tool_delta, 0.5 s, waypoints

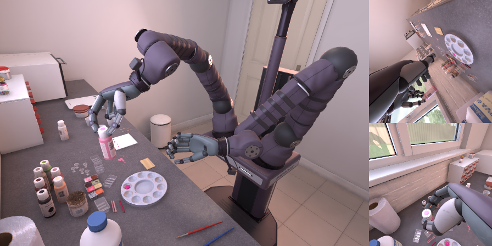R -202 288 481, -20 80 -56, -94 2 35, 21, tips 15 24 139, 23 60 140, 7 60 140, -9 36 58, -23 35 53. L -8 411 509, -79 7 -61, 60 -12 -79, 0, tips 72 -109 89, 23 -80 119, 5 -84 127, -13 -77 120, -31 -68 103. Camera 594, 3 47 88, 100 -5 0

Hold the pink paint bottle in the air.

R408430379492478511485t500507499i499497499m500497499r500500500l500500500 L503425483500500500500t500501500i500500500m500499500r500499500l500500500
